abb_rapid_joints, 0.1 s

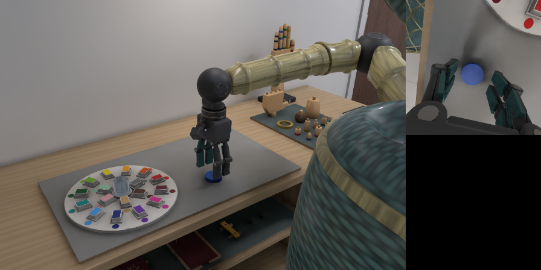R joints 103 34 83 120 100 85 -10, 588 -5 51, 0 1 -100, 100 9 0, 64. Torso joints 474. Camera -166 452 578, 78 -44 -44, -49 -87 0
MoveAbsJ [103.1,33.7,82.9,120.0,99.5,84.5,-10.1], vmax, fine, tool0;
g_MoveTo 63.7;
Set_torso [473.5];

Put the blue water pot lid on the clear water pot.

MoveAbsJ [103.0,33.7,82.7,120.1,99.3,84.4,-10.1], vmax, fine, tool0;
